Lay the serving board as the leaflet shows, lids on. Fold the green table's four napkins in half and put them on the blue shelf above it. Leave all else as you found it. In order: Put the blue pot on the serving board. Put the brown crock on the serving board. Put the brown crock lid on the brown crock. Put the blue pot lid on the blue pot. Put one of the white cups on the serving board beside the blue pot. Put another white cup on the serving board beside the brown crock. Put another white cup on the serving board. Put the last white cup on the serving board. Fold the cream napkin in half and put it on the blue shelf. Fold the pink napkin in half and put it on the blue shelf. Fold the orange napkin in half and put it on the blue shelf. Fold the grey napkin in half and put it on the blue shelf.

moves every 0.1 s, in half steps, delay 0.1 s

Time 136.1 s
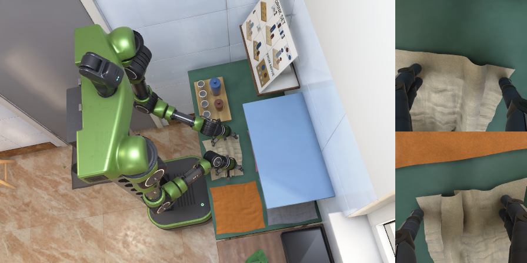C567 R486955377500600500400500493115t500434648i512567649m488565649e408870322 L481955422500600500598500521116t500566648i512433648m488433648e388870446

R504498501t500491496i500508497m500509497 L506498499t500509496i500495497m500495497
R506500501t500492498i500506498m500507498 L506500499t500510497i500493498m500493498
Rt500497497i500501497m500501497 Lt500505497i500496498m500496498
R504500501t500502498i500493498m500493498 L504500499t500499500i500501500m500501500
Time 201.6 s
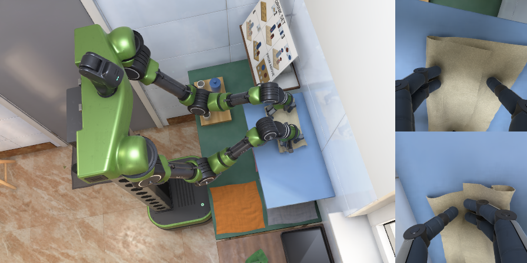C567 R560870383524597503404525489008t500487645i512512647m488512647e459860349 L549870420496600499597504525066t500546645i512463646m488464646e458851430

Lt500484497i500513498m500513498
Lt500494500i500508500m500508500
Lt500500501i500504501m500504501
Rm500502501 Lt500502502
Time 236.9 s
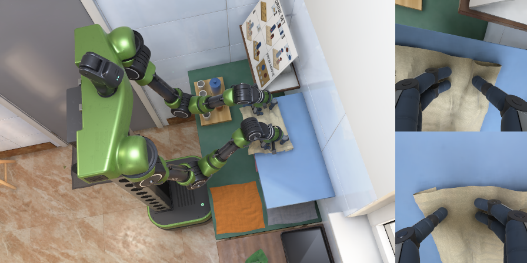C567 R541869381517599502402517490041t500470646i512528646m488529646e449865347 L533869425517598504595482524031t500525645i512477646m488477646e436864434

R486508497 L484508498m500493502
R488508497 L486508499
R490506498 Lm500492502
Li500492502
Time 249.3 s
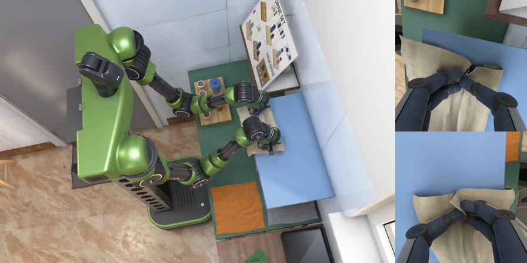C567 R534871380500600500400500490000t500495641i512507644m488507644e452864348 L526871424500600500597500525000t500506641i512493644m488494643e438863433

L498506502m500513494
R498506500 Lt500484491
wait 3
R500494500 L498494500
R500482500500500498500 L498482500500500500500
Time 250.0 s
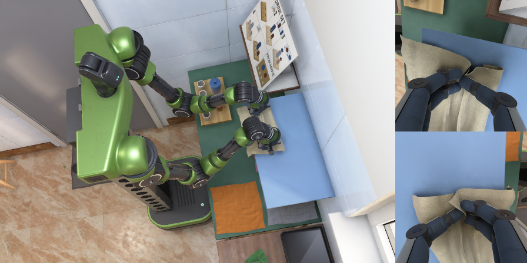C567 R534871380500600500400500490000t500495641i512507644m488507644e452863348 L526871424501600500597499525000t500506641i512493644m488494643e438863434

R502462500501500496500i500486494 L500462500501500496500
R502442500502500492500 L504444501501500494500t500486493i500514494
R505426503501500486500t500515492 L508428502503500488500m500511495
R511420505502502482500m500487494 L514420503503500484500i500515493
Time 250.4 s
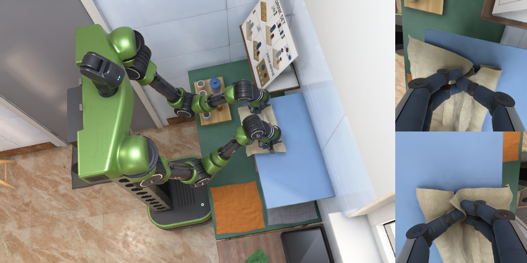C567 R535866380502600500401502490000t500495641i512507644m488507644e454863349 L527866424502600501597498525000t500502640i512494644m488497643e440862433

R519420508501502476500 L520420504505500477500
R525420508502502474500 L527422508508500473500t500487493m500512495
R528424510503500470500 L531424509508500471500
R531424509503500468500m500486494 L533426509509500469500i500515493m500512494
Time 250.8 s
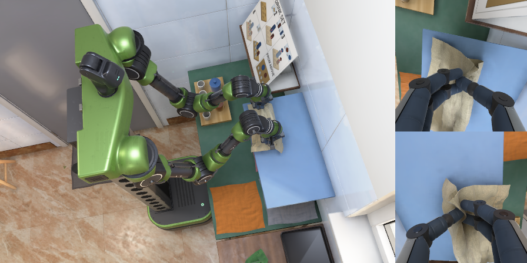C567 R538854381514599501401514491000t500496641i512507644m488506644e457861351 L530854425513599504596486525000t500501640i512494644m488498643e444860432

R533434509503500468500 L535434510509500469500i500516493
R535442510505500468500t500516491 L537444508509500469500t500486492i500516492
R541458511505500468500i500485493 L541458509509500469500m500512494
R544468512507498467500 L545470510511502468500
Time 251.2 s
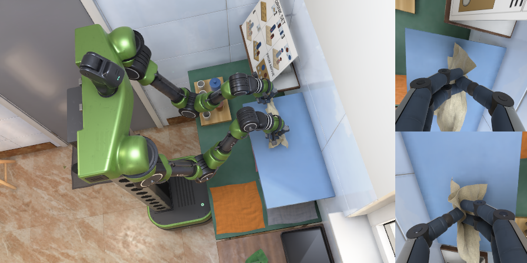C567 R544844383530595503405530491000t500495641i512507644m488506644e459860353 L537844426529595508592470524000t500501640i512494645m488498643e446859431

R548478513507500467500 L549480511511502468500
R548484513507500467500 L550486513513502468500i500516492
R551488511507500467500 L551486511513502470500
R551490511507498467500 L550488513513500470500
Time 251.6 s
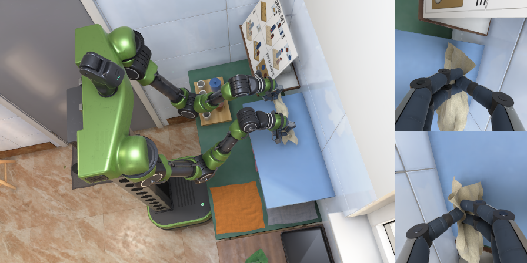C567 R552840385546589507412546493000t500495641i512507644m488506644e458860352 L545840428544589513586454521000t500501640i512494645m488498644e445859431

R553490512507498467500 L553490512513500470500
R554492514509500467500 L554494514513502468500
R556498516511500470500 L558498515515502470500
R560502517511502470500 L560504517515502470500
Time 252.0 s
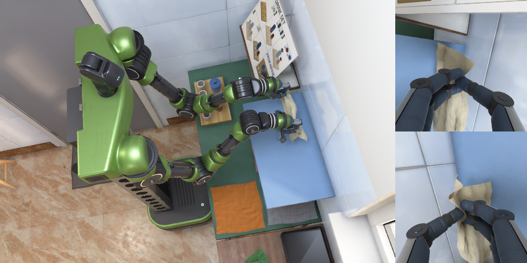C567 R561838387560579511421561495000t500496641i512507644m488506644e456861351 L554839430557580519578440517000t500501640i512495645m488498644e443860431

R560508517512502472500 L562508518516502473500
R558510517512502474500 L558510517516502475500
R548510515511502478500 L550510513513502480500
R539508511508500481500 L537508510510502484500
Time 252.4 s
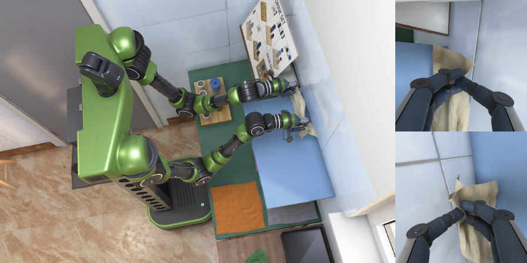C567 R571839390571569515430571500000t500496641i512507644m488506644e455862350 L563840433568569525569429511000t500501640i512495645m488498643e442861432

L523504505507502489500
hold
hold
hold
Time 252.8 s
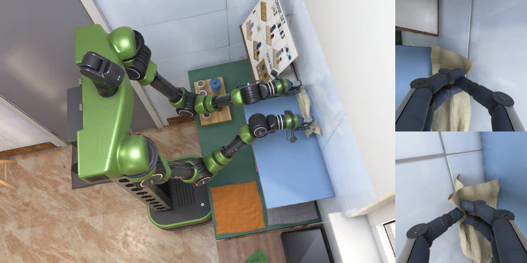C567 R575840391575564516435576501000t500496641i512507644m488506644e455862350 L568841434572565526565425507000t500501640i512495645m488498643e442861433

hold
hold
hold
hold
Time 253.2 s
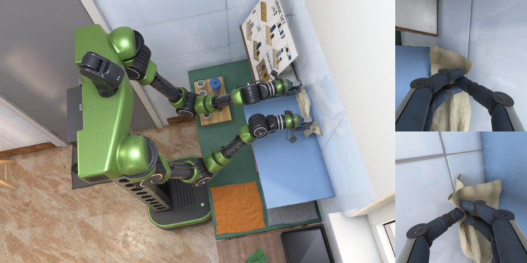C567 R575840391575564517435576502000t500496641i512507644m488506644e455862350 L568841434572564527565424507000t500501640i512495645m488498643e442861433

hold
hold
hold
hold
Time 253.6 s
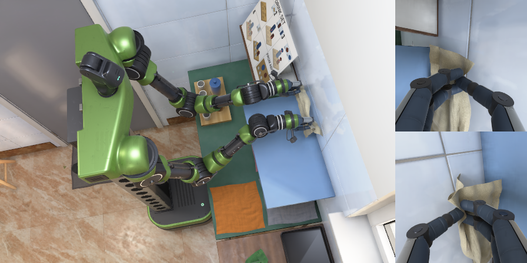C567 R575840391575564517435576502000t500496641i512507644m488506644e455862350 L568841434572564527565424507000t500501640i512495645m488498643e442861433

hold
R495498495 L493498496498500500500
R492498490496502499500 L490498492496500499500
R487500483494502499500 L485498484493500496500
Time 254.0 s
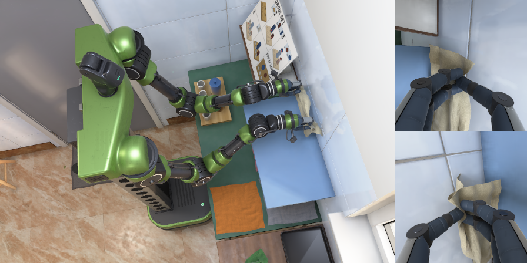C567 R575840391575564517435576502000t500496641i512507644m488506644e455862350 L568841434572564526565424507000t500501640i512495645m488498643e442861433

R482504480490502498500 L480502479491500496500
R477514476490500498500 L477512476491500496500
R475524476490500498500 L475522476491500496500
R472532479490500498500 L474532480492500498500
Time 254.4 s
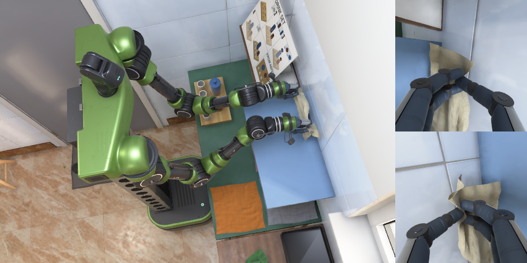C567 R573842388576564513435576499000t500496641i512507644m488506644e452863348 L565841431573564523564424511000t500501640i512495645m488498643e440862432

R471536483492500500500 L471536483492500498500
R468538489494500501500 L468538487494500501500
R465538490493500503500 L465538490494500501500
R463536492 L463538492494500501500
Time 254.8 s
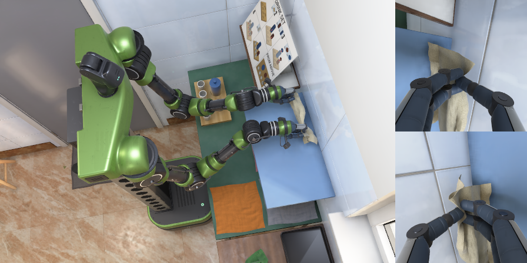C567 R568847385576565510436576495000t500496641i512507644m488506644e447866346 L561847428573565521563424514000t500501640i512495645m488498643e435864433

R461536493495500503500 L461536493494500501500
R461534493 L461536493495500503500
R461534493497500503500 L461534493
R461534493 L461534493499500504500
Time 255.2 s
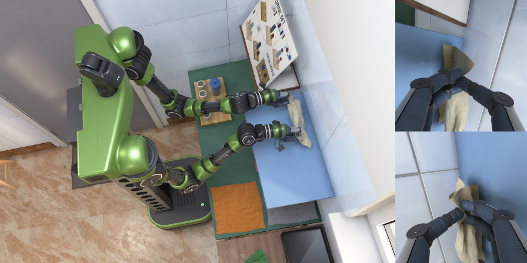C567 R563853384575566509435575494000t500496641i512507644m488506644e441868343 L555853427573566519564425516000t500501640i512495645m488498643e429866434

R460534495499500504500 L459534493499500504500
R458534495499500504500 L459534493499500504500
R458532495499500504500 L458534495499500504500
R457534492499500504500 L458532495499500504500
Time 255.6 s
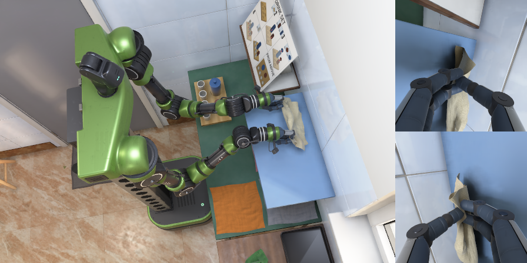C567 R557858383574567509433574493000t500496641i512507644m488506644e435869341 L550858426572567518565426517000t500501640i512495645m488498644e423868435

R457532492499500504500 L456532494499500504500
R457530492 L457530492
R456528494499500504500 L455528492499500504500
R458524495 L456524494
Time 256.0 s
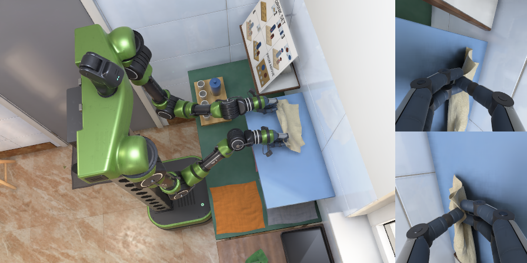C567 R551863382572569508432573493000t500496641i512507644m488506644e429870338 L543863425570569518567427517000t500501640i512495645m488498644e416869436

R460522495 L458522495
R466516495 L464516494
R472512496 L472510496
R480506496 L482506496
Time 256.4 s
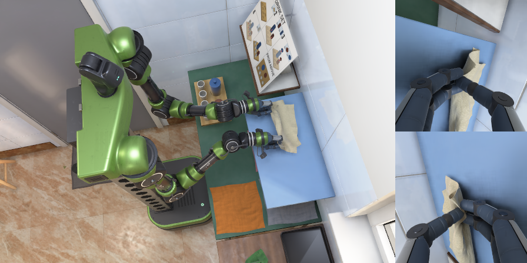C567 R545867381572569508431572493000t500496641i512507644m488506644e423871335 L537867424570569518567428517000t500501640i512495645m488498644e411870438

hold
R494500499
hold
hold
R496496499t500514493i500487494m500488494 L496496501t500488494i500513493m500510495
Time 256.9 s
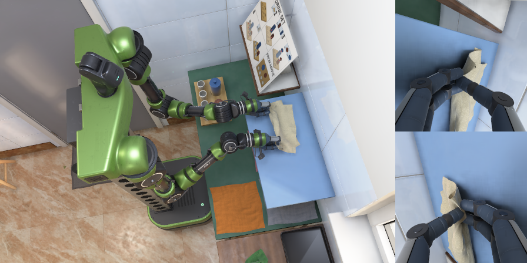C567 R543868381571570508431572493000t500496641i512507644m488506644e421871333 L536867424569570518568428517000t500501640i512495645m488498644e409870438

R494494499t500504498i500495498m500496498 L494494499t500498499i500505497m500502499
R492492498t500488503i500509501m500510501 L492492498t500514504i500490501m500487502
R490490498t500487504i500508502m500509502 L490490498t500513505i500492502m500489503
R486490499t500481504i500515502m500515502 L486490499t500519504i500484502m500483502
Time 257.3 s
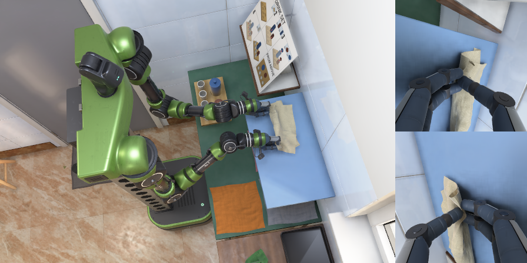C567 R543867381572569508431572493001t500491642i512510645m488510645e421871333 L536867424570570518567428517000t500507642i512492645m488493645e409870438

R482490498t500489502i500509501m500510501 L482490498t500512502i500489501
R474492496m500506501 L474492496
R466494495t500499500 L466494495i500497500
R457496492 L459496493
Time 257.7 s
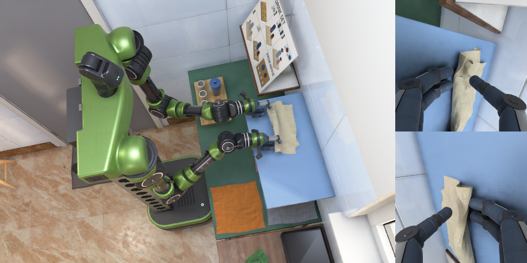C567 R540865380571569508431572493026t500477645i512521646m488521646e420871333 L533866423570570518568428517025t500522645i512479646m488479646e407870439

R453496492 L452494494
R451490491499500504500 L450492493498498502500
R452486494500500508500i500501500m500499500 L452486494496498507500
R462474494498500518500t500504499i500498500m500496499 L462474494494498517500t500496499i500503499m500502499
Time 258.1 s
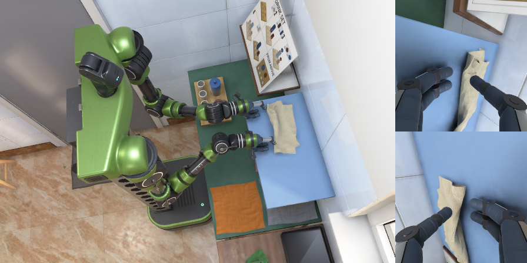C567 R534865379571570508430571492026t500477645i512521646m488521647e415871329 L526865422569570518568428518026t500522645i512479646m488479646e403871440

R472464496498500528500t500503500 L472464496494500527500t500497500i500503500m500503500
R488452497496500538500t500505499i500497500m500496499 L488452497492500537500t500495498i500504499m500503499
R500448500494500544500t500512496i500490497m500490497 L500448500489502543500t500488495i500510497m500510497
R504458501496498536500t500502500i500499500m500499500 L504458501490502535500t500498500i500501500m500501500
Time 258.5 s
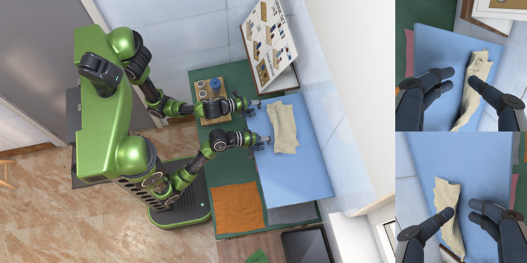C567 R530860378560579507421561492019t500482645i512519646m488517646e418871332 L522860422559579516577439521019t500518644i512482646m488481646e406871439

Rt500507498i500494499m500494499 Lt500494498i500505499m500505499
R498488502t500494503i500504502m500505502 L498488500t500507503i500495502m500496502
Ri500503501
Rt500494502
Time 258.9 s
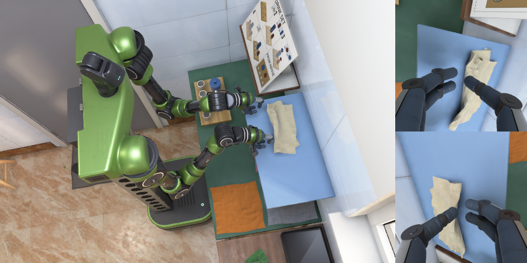C567 R530856378550587506414550490012t500485644i512515646m488515646e429870338 L523856422549586512584450522014t500515644i512485646m488484645e416869435

Lt500502501
L502500500
R508500500499502504500 L512500501499500504500
R515500497498502508500t500499500m500501500 L524500501498500510500t500501500
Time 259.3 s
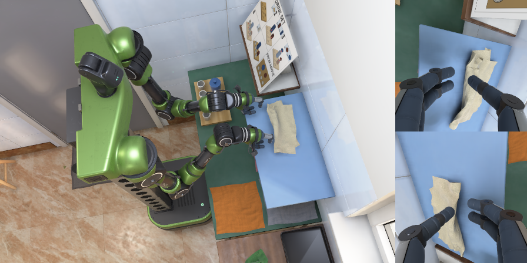C567 R530856378550587506414550490019t500481646i512518646m488518647e429870338 L523856421549586512584450522020t500519645i512482646m488482646e417869435

R528500494498504516500 L542500503497500516500
R539500492499506522500t500499500i500501500 L558500505495500521500i500499500m500499500
R551502491498508528500 L574500506494500527500
R558502488497508532500t500499500i500501500m500501500 L585500506493500531500t500501500i500499500m500499500
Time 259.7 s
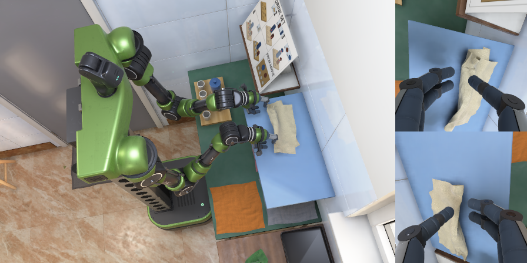C567 R534856378542590504410543492021t500480646i512518646m488519647e435869341 L529856422541590510587457523021t500520645i512481647m488482646e424867433

R562502487497508534500i500501500 L590500508492500535500i500499500
R562500487498508536500t500499500i500501500m500501500 L592500508492500535500t500501500i500499500m500499500
R560502489498508536500 L589502507492500535500
R556502490498506536500t500499500i500501500m500501500 L582504508492500535500t500501500i500499500m500499500
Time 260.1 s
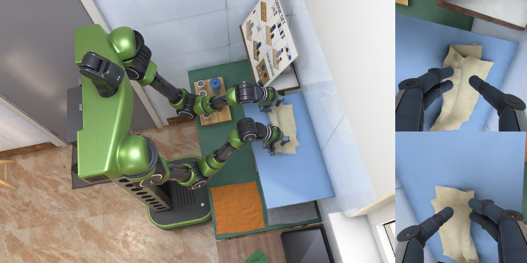C567 R544857376525597502403525496023t500479646i512519646m488519647e450864347 L543857423524597507594475524023t500521645i512480647m488481646e443860431

R545508490498504534500 L566510506490500535500
R537514492498502534500t500499500i500501500m500501500 L552514505490500535500i500499500m500499500
R530520492498502534500 L540520505490500535500
R528524494498500534500 L534522503491500533500
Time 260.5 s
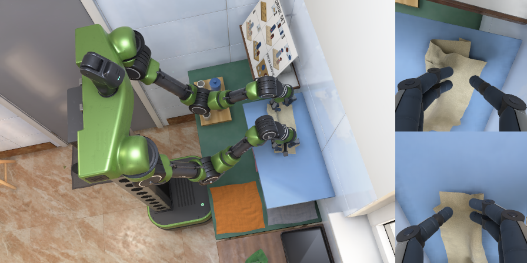C567 R551859374506600500400506498025t500478646i512520647m488520647e464858350 L553859424505600502597495525025t500522645i512480647m488480646e459850431

R522534495499500531500 L526534504492500527500
R515544497501500523500 L516544503494500519500
R506548499501500515500 L508548502497500514500
R502544500 L502542500
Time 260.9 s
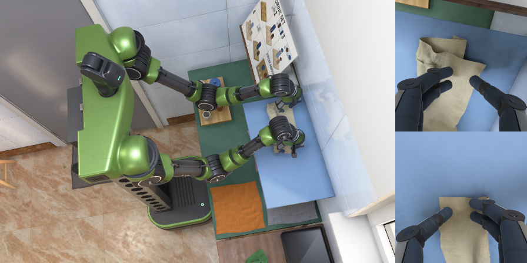C567 R554865374490600500401490498025t500478646i512521647m488521647e472853350 L557865424490600498596510525025t500522645i512479647m488479646e467843432

R498530500499500504500 L498528500
hold
hold
L498502502
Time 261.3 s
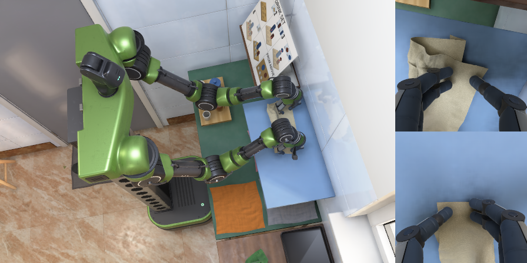C567 R554869374488599500401488498025t500478646i512521647m488521647e471853350 L558869424488599498596512525025t500522645i512479647m488479646e467843432

R498500502
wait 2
Rt500499500 Lt500501500
R500502500 L498502500498500502500t500501501
R503502503500502502500 L498504500497500503500
R510502502501504506500 L498504500496500507500
R518502504500502510500 L498502500496500509500t500502501
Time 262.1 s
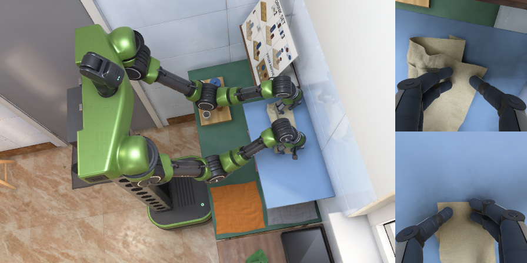C567 R555869374488599500401488498025t500479645i512521647m488521647e471853350 L558869424488599497596513525025t500521645i512479647m488479646e467843432

R524504501500502510500 L498502500495500511500
R530504503500500510500 L498504500498500510500
R533506501t500497501 L502504500498500508500
R533506501t500495502 L506504501
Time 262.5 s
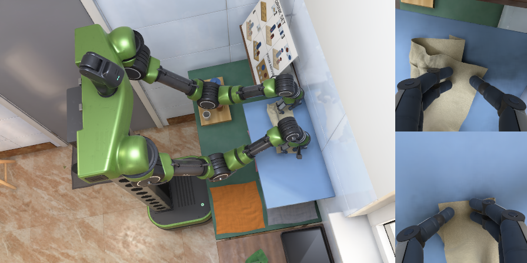C567 R558870374482598500402482499022t500481644i512521647m488521647e476850351 L558869424483598495595517525025t500521646i512479647m488479646e469841433

R533508501t500494502 L512504503t500502500
R533508501 L516504503
R534508502t500492503 L518504504t500504501
R534508502t500491503 L520506504t500505501
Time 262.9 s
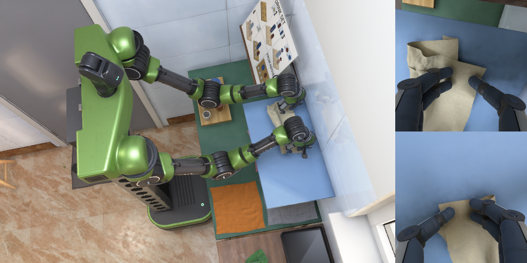C567 R563870375482598500402482499021t500482644i512521647m488521647e480846351 L559869424482598495595519524024t500520645i512479647m488479646e471839433

R534508502t500490503 L520506504
R532510503t500490503 L520506504
R532510503t500489503 L520506504t500506502
R530510505t500489503 L518506504t500507502
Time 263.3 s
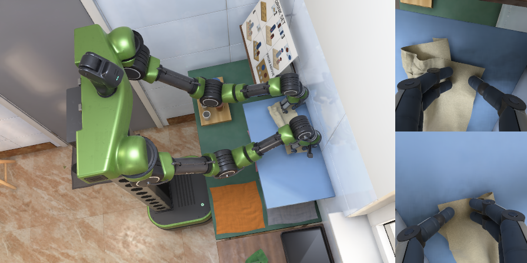C567 R569869375482598500402482499022t500481645i512521647m488521647e484842352 L562869425482598495595519524023t500520644i512479647m488479646e473836433

R528510504t500488503 L516506503
R522510503t500488503 L512508503
R516510502t500488503 L510508502t500508503
Rt500488503
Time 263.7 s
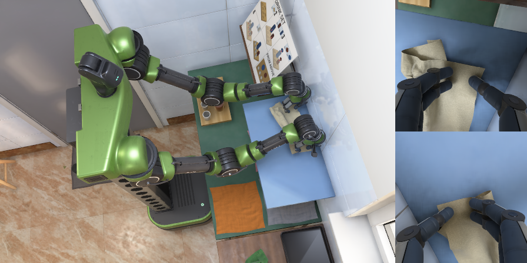C567 R573869376482598500402482499024t500480645i512521647m488521647e487839353 L565869425482598495595519524024t500520644i512479647m488479646e475834433

Rt500488503
Lt500508502
Lt500509502
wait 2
R498510498 L500508500
R499508496 L498506498
R497506493 L497506495t500509502
